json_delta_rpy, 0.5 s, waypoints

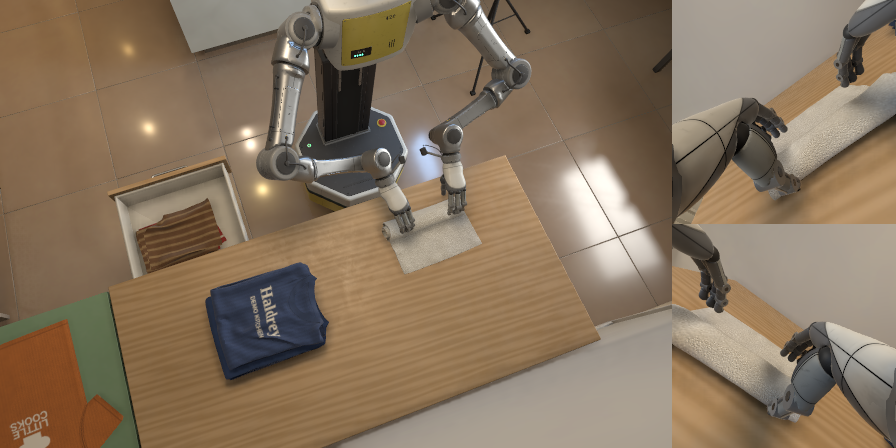R 612 -55 862, 33 9 -94, 94 9 34, 74, tips 11 6 134, 25 96 136, 7 96 136, -11 97 131. L 607 115 861, 33 -9 -94, -94 9 -34, 74, tips 11 -6 134, 25 -96 135, 7 -96 136, -11 -97 131. Base. Camera 1081 -469 2459, -31 11 -94, 33 94 0

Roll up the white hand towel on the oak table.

{"right": {"position": {"x": -2.0, "y": -0.4, "z": -19.1}, "rotation": {"roll": 0.4, "pitch": -11.1, "yaw": -0.1}, "grip": 0.69, "thumb": {"thumb_x": 1.0, "thumb_y": 2.8, "thumb_z": 0.0}, "index": {"index_x": 0.0, "index_y": -1.9, "index_z": 0.0}, "middle": {"middle_x": 0.0, "middle_y": -2.9, "middle_z": 0.0}, "ring": {"ring_x": 0.0, "ring_y": -3.9, "ring_z": 0.0}}, "left": {"position": {"x": -1.5, "y": 0.1, "z": -19.1}, "rotation": {"roll": -0.2, "pitch": -11.3, "yaw": 0.1}, "grip": 0.69, "thumb": {"thumb_x": -0.1, "thumb_y": -1.7, "thumb_z": 0.0}, "index": {"index_x": 0.0, "index_y": 3.9, "index_z": 0.0}, "middle": {"middle_x": 0.0, "middle_y": 3.9, "middle_z": 0.0}, "ring": {"ring_x": 0.0, "ring_y": 2.9, "ring_z": 0.0}}, "base": {"forward": 0.1, "left": -0.1, "turn_left": 0.0}}
